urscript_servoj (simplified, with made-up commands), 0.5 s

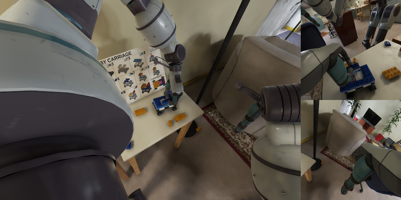R joints 56 9 -46 122 6 -115 49, 597 73 999, 0 0 -100, 100 0 0, 119, tips 21 -14 152, 30 130 154, 6 130 155. L joints -40 124 13 103 -22 50 71, 463 390 850, -24 0 -97, 15 99 -4, 2, tips 24 -42 134, 28 -72 136, 9 -56 78. Torso joints 498. Base. Head 58 53. Camera 143 62 1457, 31 51 -80, 85 -52 0
right: servoj([0.9829, 0.1527, -0.8045, 2.1280, 0.0987, -2.0024, 0.8531])
right: rq_move(0)
right: set_thumb([0.021, -0.014, 0.152])
right: set_index([0.030, 0.130, 0.154])
right: set_middle([0.006, 0.130, 0.155])
left: servoj([-0.7054, 2.1570, 0.2197, 1.7906, -0.3849, 0.8805, 1.2435])
left: rq_move(251)
left: set_thumb([0.024, -0.042, 0.134])
left: set_index([0.028, -0.072, 0.136])
left: set_middle([0.009, -0.056, 0.078])
set_torso([0.498])
set_base([0.000, 0.000, 0.0000])
set_head([1.0208, 0.9301])

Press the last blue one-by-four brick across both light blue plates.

right: servoj([0.9823, 0.1531, -0.8034, 2.1282, 0.0999, -2.0017, 0.8530])
left: servoj([-0.7391, 2.1710, 0.2331, 1.7721, -0.3744, 0.8794, 1.2411])
left: rq_move(255)
left: set_thumb([0.025, -0.050, 0.130])
left: set_index([0.029, -0.064, 0.132])
set_base([0.000, 0.000, 0.0002])
